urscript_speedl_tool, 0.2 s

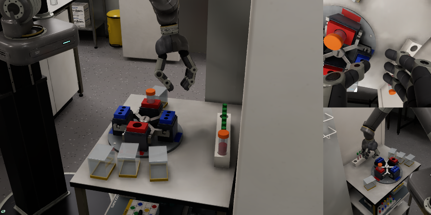R 40 620 1250, 13 96 -24, 98 -9 17, 29, tips 0 -27 176, 30 25 178, 0 26 178, -30 26 178. Base. Camera 1637, -1 50 87, 100 2 0

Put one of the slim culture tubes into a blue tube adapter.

speedl(in_tool([-0.092, 0.249, 0.085, -0.09, 0.01, -0.26]), a=5)
rq_move(213)
set_thumb([0.000, 0.017, 0.000])
set_index([0.000, -0.016, 0.000])
set_middle([0.000, -0.021, 0.000])
set_ring([0.000, -0.024, -0.004])
set_base([0.000, 0.000, 0.00])
